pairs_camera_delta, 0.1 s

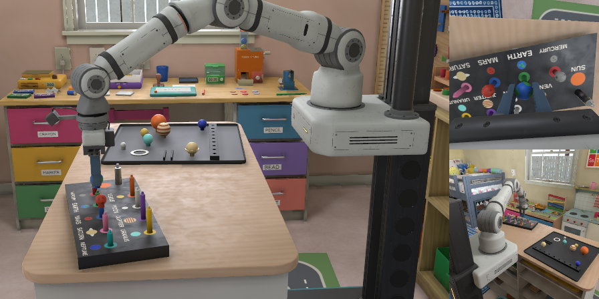R -293 67 1328, -1 95 30, -21 -29 93, 28. Base. Camera 553, 1 -95 -30

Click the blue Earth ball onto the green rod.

position x=+1 y=+1 z=+1 rotation rx=+0.0 ry=+0.0 rz=+0.1 grip=-28 | base forward=+0 left=+0 turn_left=+0.0
